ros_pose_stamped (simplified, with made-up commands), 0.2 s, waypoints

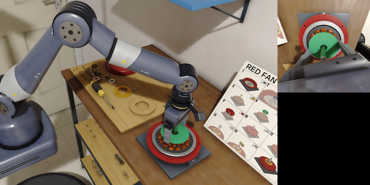R 507 -341 88, 0 1 -100, -96 -29 0, 96. Base. Camera 52 -738 715, 46 63 -62, 82 -57 3
pose: {position: {x: 0.5071, y: -0.3409, z: 0.0876}, orientation: {x: -0.802, y: 0.598, z: 0.004, w: 0.004}}
gripper: {position: 0.0961}
base: {forward: 0.0000, left: 0.0000, turn_left: 0.000}

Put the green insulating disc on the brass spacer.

pose: {position: {x: 0.5074, y: -0.3404, z: 0.0708}, orientation: {x: -0.801, y: 0.599, z: 0.000, w: 0.002}}
gripper: {position: 0.0936}
base: {forward: 0.0000, left: -0.0002, turn_left: 0.000}
